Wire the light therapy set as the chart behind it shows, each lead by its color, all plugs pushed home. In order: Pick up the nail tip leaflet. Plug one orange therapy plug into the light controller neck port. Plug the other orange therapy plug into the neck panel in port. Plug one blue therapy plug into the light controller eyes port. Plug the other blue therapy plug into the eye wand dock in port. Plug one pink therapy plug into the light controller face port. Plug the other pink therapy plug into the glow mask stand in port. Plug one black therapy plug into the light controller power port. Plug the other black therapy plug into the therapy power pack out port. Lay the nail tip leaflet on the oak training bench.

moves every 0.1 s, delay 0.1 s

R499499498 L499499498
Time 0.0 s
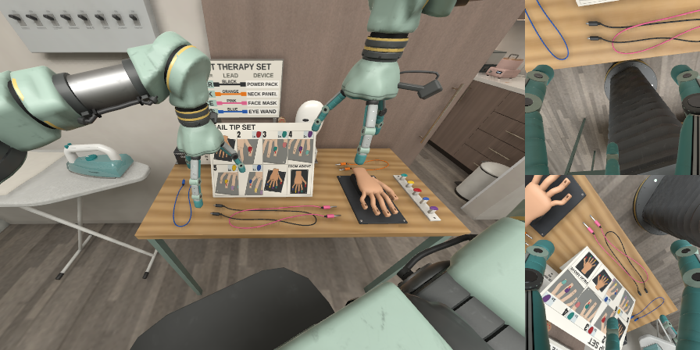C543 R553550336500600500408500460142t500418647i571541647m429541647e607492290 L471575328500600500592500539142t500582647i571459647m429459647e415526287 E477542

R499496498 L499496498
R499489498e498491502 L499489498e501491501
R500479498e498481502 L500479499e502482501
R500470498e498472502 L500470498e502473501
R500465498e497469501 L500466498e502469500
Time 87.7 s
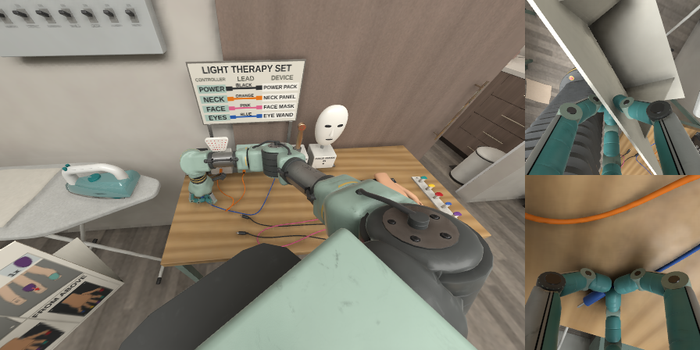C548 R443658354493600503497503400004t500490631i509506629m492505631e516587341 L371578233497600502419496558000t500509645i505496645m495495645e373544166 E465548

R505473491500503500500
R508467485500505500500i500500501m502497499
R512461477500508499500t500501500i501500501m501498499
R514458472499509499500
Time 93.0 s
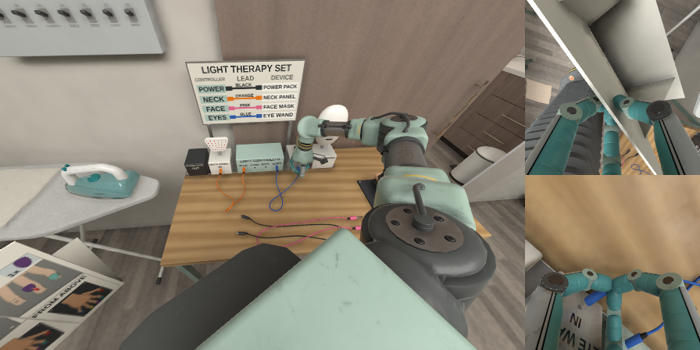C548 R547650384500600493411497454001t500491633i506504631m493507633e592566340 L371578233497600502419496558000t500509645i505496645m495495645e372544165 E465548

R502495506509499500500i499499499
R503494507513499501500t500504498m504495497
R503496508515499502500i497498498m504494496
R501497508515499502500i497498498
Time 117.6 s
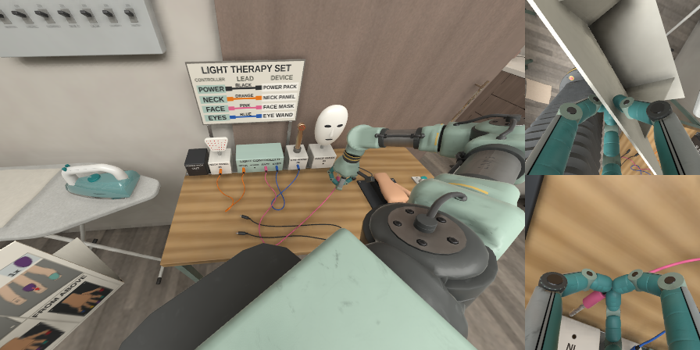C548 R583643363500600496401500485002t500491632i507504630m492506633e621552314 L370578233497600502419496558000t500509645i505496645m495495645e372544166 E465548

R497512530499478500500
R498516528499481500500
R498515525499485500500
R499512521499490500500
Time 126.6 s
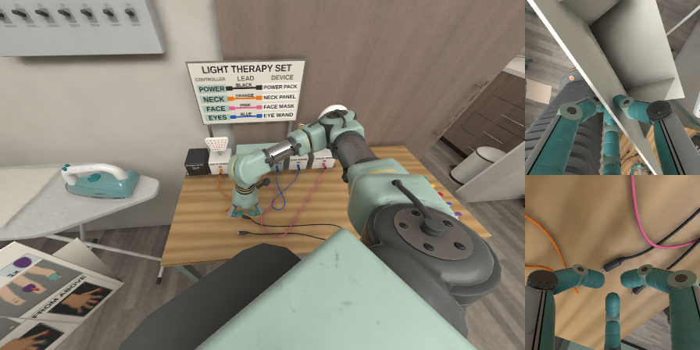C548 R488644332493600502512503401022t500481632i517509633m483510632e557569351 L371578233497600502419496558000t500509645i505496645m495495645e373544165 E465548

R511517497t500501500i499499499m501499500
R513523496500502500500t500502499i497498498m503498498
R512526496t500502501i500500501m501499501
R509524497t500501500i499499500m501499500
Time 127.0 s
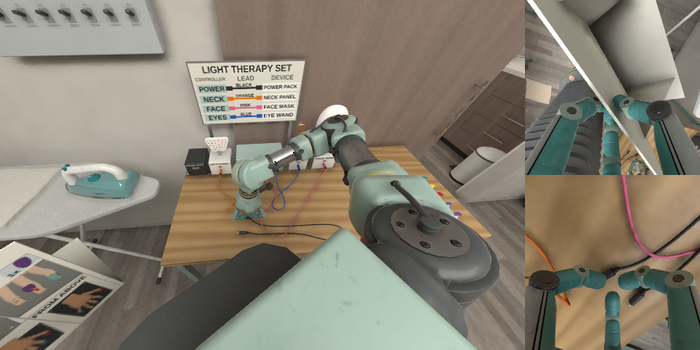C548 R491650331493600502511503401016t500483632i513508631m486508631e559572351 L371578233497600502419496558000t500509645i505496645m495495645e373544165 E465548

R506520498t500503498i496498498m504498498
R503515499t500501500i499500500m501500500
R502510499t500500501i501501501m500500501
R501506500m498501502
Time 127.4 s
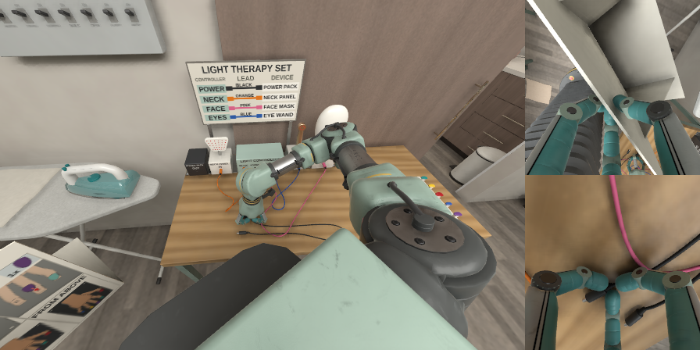C548 R493657330493600502510503401011t500485631i511506630m488507631e561577349 L371578233497600502419496558000t500509645i505496645m495495645e373544165 E465548

Ri503502503
Ri503502504
Ri504502505
Rt500499501i504502506
hold
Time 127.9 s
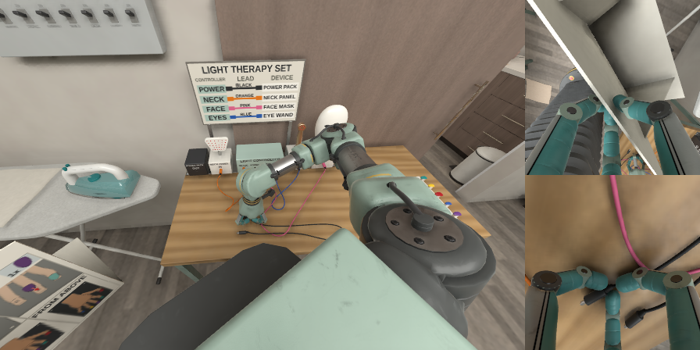C548 R492658331493600502511503401012t500485632i511507629m487508632e561577349 L371578233497600502419496558000t500509645i505496645m495495645e373544166 E465548

Rt500503501i501501505m503498501
Rt500504500i499499503
Rt500505500i503501503m504497500
Rt500505500m499500500
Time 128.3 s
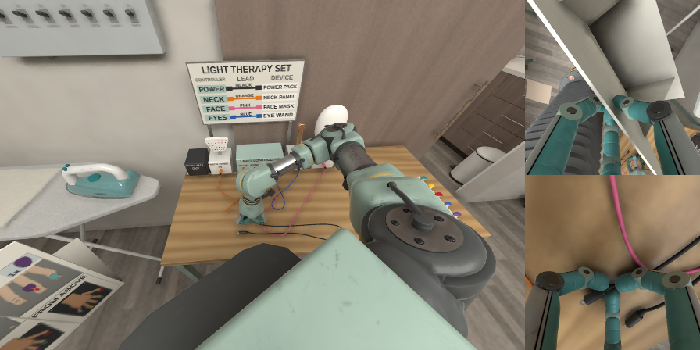C548 R492657331493600502511503401009t500488633i511506630m489507633e560577349 L371578233497600502419496558000t500509645i505496645m495495645e372544166 E465548

Rt500499500i502501503m500499500
Rt500501499i499499501m503497498
Rt500503497i496497499m506495496
Rt500505497i495497498m507495495
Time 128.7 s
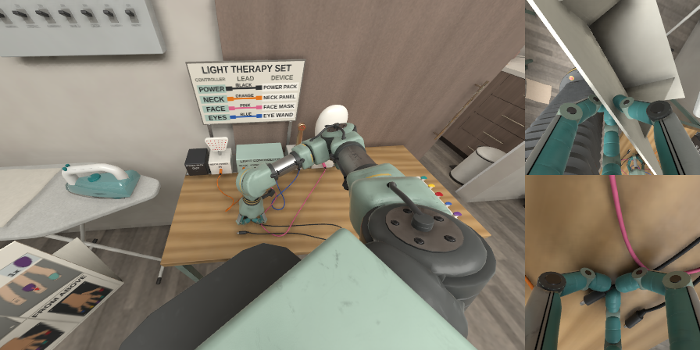C548 R492658331493600502511503401007t500489632i511506629m491506632e561577349 L371578233497600502419496558000t500509645i505496645m495495645e372544166 E465548

Ri495497499
hold
hold
hold
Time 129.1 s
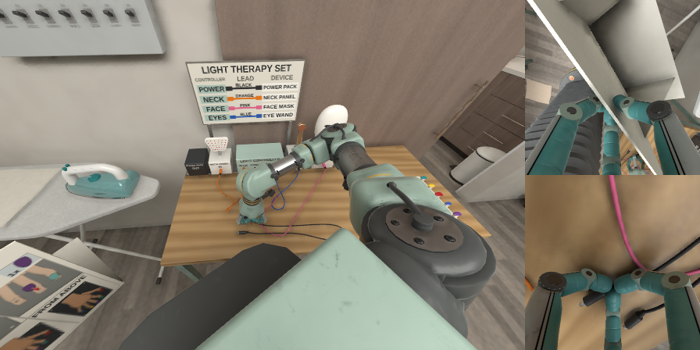C548 R493658331493600502511503401004t500490631i509506629m492506631e560577349 L371578233497600502419496558000t500509645i505496645m495495645e372544166 E465548

hold
hold
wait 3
R500500500
R500497500
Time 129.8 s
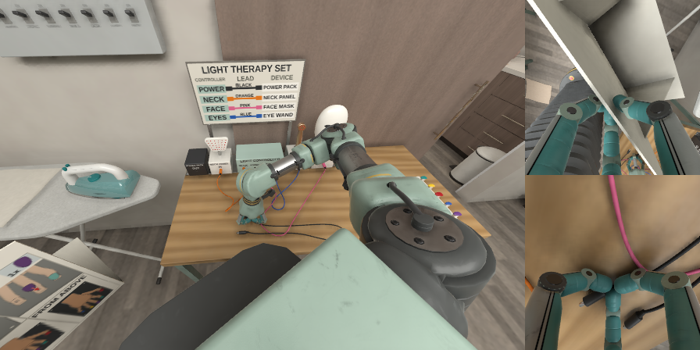C548 R493658331493600502511503401004t500490631i509506629m492506631e560577349 L371578233497600502419496558000t500509645i505496645m495495645e372544166 E465548

R499491501500502500500
R497484502500503500500t500502499i499499500m503497498
R494475506500508500500
R490469509500512499500
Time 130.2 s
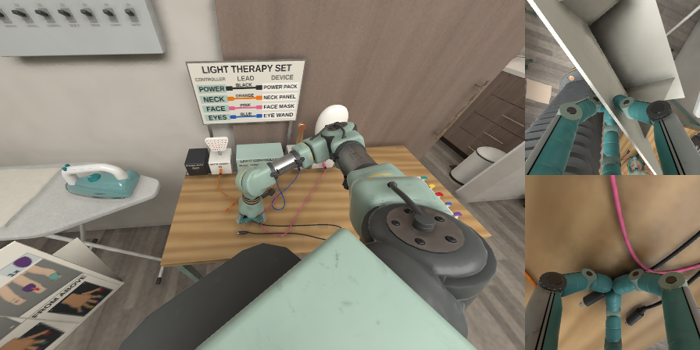C548 R492656331494600502509502400002t500491631i508504629m492506631e561576349 L371578233497600502419496558000t500509645i505496645m495495645e373544166 E465548

R485467515500517498500
R480468519499520498500
R476471523499522498500
R475474526498523498500
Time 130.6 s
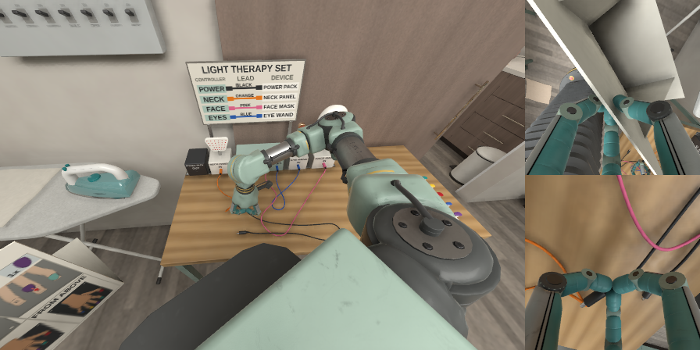C548 R487646335496600503492502400003t500491631i508505629m492506632e556569352 L371578233497600502419496558000t500509645i505496645m495495645e373544166 E465548

R478478527498523498500
R486482528498523498500
R500490529498523498500
R514498530498523499500
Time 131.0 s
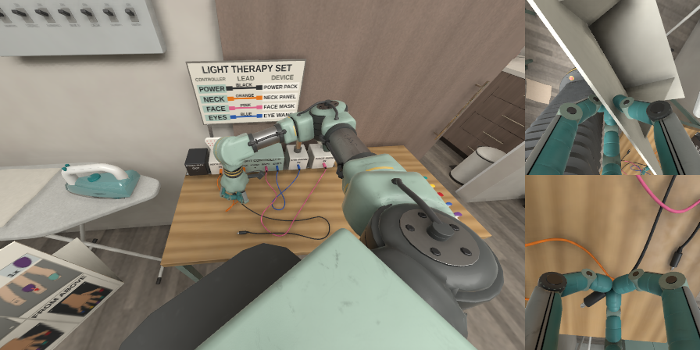C548 R480638344499600501465501406003t500491631i508505629m492506632e549562353 L371578233497600502419496558000t500509645i505496645m495495645e373544165 E465548

R526505531498523499500
R531508532498523499500
R533509532498523499500
R533510532498523499500
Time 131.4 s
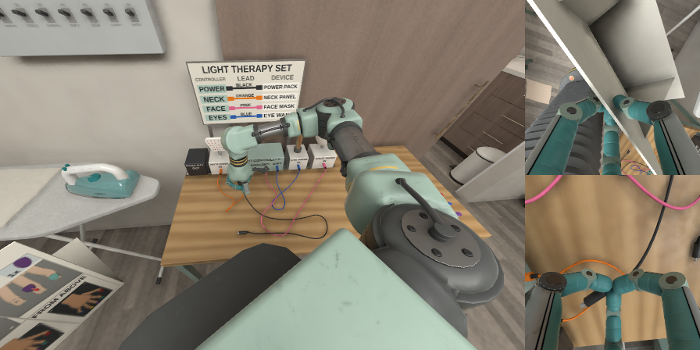C548 R486639355500600498441499419003t500491631i508505629m492506632e554561353 L371578233497600502419496558000t500509645i505496645m495495645e373544165 E465548

R528512531498522499500
R522514531498521499500
R513517530498518499500
R507518528499515499500
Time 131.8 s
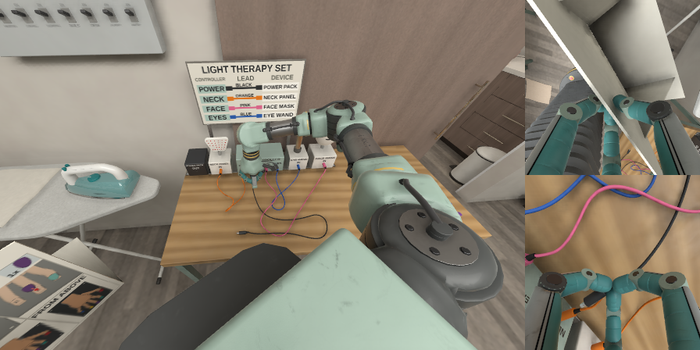C548 R495643366501600495422498437003t500491631i508505629m492506632e560563352 L371578233497600502419496558000t500509645i505496645m495495645e373544165 E465548

R501516525499511500500
R500512521500507500500
R500507515500504500500
R500503509
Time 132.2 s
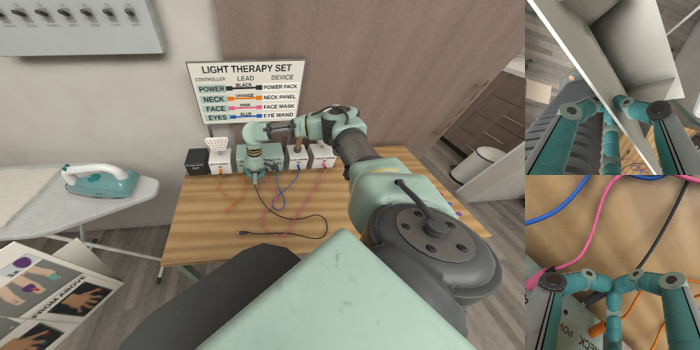C548 R496649375501600493413497450003t500491631i508505629m492506632e557567352 L371578233497600502419496558000t500509645i505496645m495495645e373544165 E465548

R501500504
hold
hold
hold
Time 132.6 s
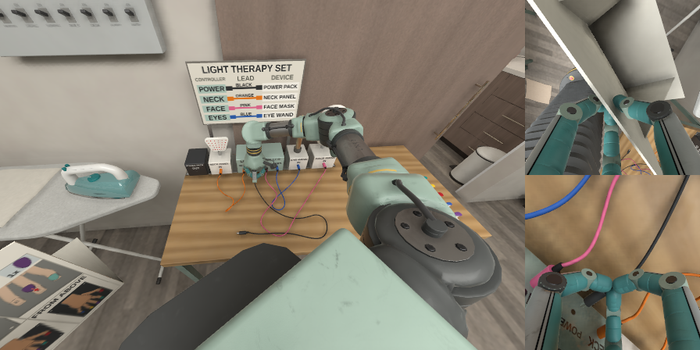C548 R496650377501600494413498451003t500491631i508505629m492506632e556567352 L371578233497600502419496558000t500509645i505496645m495495645e373544165 E465548

R502497501
R502495502500501501500
R503493503
R503493503
R502495504500501500500
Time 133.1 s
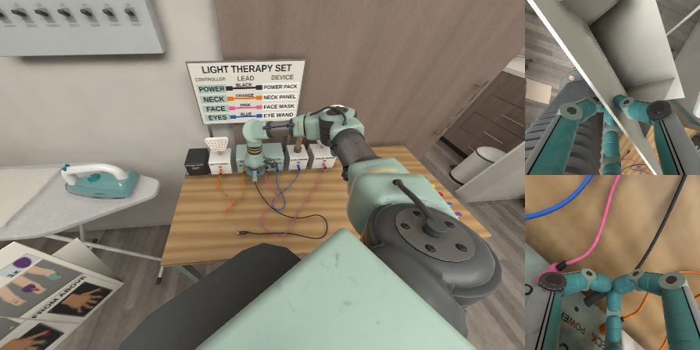C548 R497649378500600493412497452003t500491631i508505629m492506632e556567352 L371578233497600502419496558000t500509645i505496645m495495645e373544165 E465548

R500498505
R498501505
R497503504
R497504503
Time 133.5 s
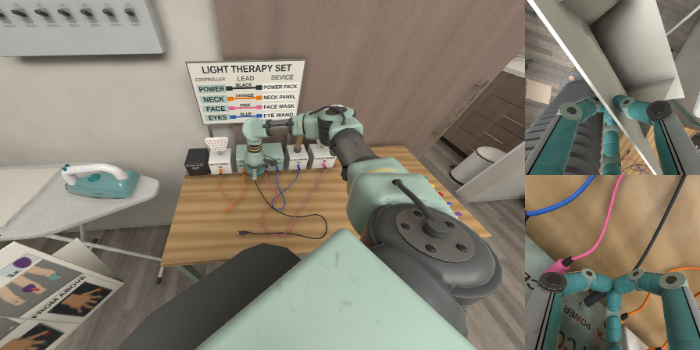C548 R496648380501600493412497453003t500491631i508505629m492506632e556567352 L371578233497600502419496558000t500509645i505496645m495495645e373544165 E465548

R498503503
R500500504505500501500
R502497506510500501500
R504496508515500501500e510493500
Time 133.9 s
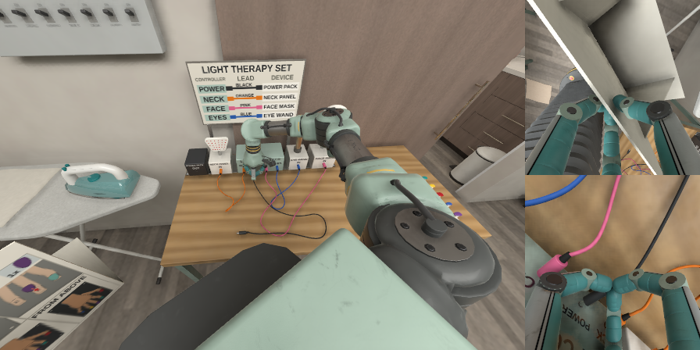C548 R495650381500600496412498452003t500491631i508505629m493506632e554568352 L371578233497600502419496558000t500509645i505496645m495495645e373544165 E465548

R504496508517500501500
R503496509516499502500
R502496509513499502500
R502497510
